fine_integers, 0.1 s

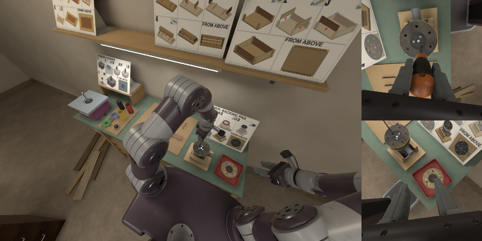R 324 -245 380, 33 47 -82, 82 -58 -1, 44. L 397 62 323, 1 0 -100, -95 33 -1, 33. Base. Camera 9 30 975, 55 25 -80, 42 -91 0
32364,-24457,38041,-24476,-12611,-7665,4390,39677,6233,32333,-18185,25531,-98,3264,0,0,0

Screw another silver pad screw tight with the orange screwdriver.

32376,-24475,38038,-24479,-12613,-7667,4390,39708,6347,32260,-11477,29194,-108,37,-1,-20,0
